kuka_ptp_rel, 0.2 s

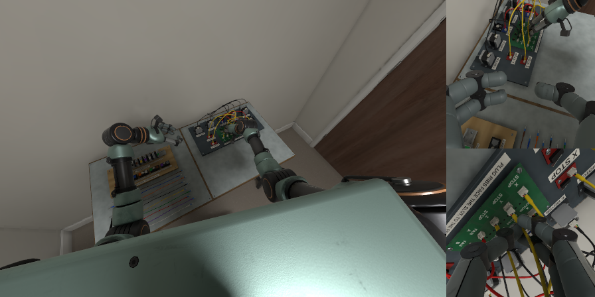R joints 22 -1 61 16 -49 -71, 658 -171 71, 55 23 -80, 29 84 45, 0, tips 0 -6 147, 12 4 149, -12 2 147. L joints 12 3 105 43 -88 40, 551 99 268, 37 -64 -67, -86 -50 0, 29, tips 0 24 129, 12 -23 130, -12 -23 130. Torso joints 889. Base. Camera 120 -15 812, 50 -11 -86, -22 -98 0

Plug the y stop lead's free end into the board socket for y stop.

R: PTP_REL {A1 0.01, A2 -0.03, A3 -0.45, A4 0.07, A5 0.43, A6 -0.14}
R: GRIP(0.6)
L: GRIP(29.2)
